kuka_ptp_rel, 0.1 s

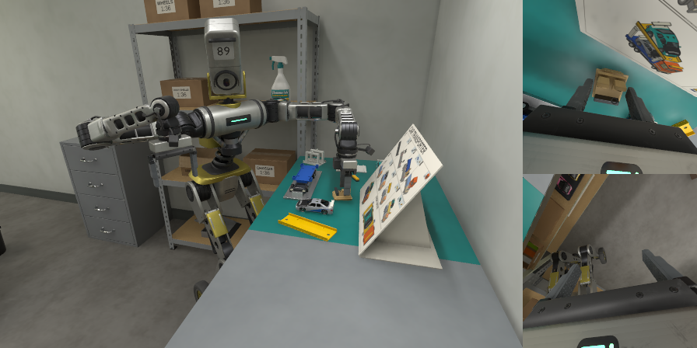R joints 148 86 -125 125 107 -106 40, 302 -355 969, 0 0 -100, 0 -100 0, 110. L joints 91 35 -94 83 -88 87 -83, 514 178 844, 0 0 -100, 77 -64 0, 60. Torso joints 311. Base. Camera 1128 -631 1294, -76 54 -37, 60 80 -4

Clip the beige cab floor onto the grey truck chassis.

L: PTP_REL {A1 -0.11, A2 0.01, A3 -0.04, A4 0.03, A5 -0.08, A6 -0.12, A7 0.02}
